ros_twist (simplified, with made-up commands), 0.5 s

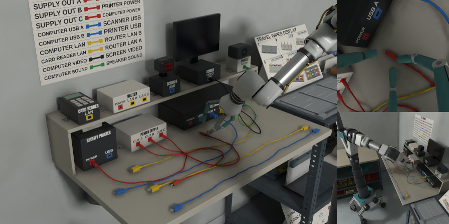R 493 -500 891, 52 -25 -81, -74 34 -58, 34, tips 0 -40 200, 13 8 199, -13 8 200. Base. Camera 107 860 1621, 35 -84 -42, -93 -38 -1

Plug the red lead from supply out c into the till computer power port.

twist: {linear: {x: 0.014, y: -0.010, z: -0.005}, angular: {x: 0.31, y: 0.76, z: 0.17}}
gripper: {position: 0.035}
thumb: {thumb_x: 0.000, thumb_y: 0.000, thumb_z: 0.000}
index: {index_x: 0.000, index_y: 0.000, index_z: 0.000}
middle: {middle_x: 0.000, middle_y: 0.000, middle_z: 0.000}
cmd_vel: {linear: {x: 0.000, y: 0.000}, angular: {z: 0.000}}
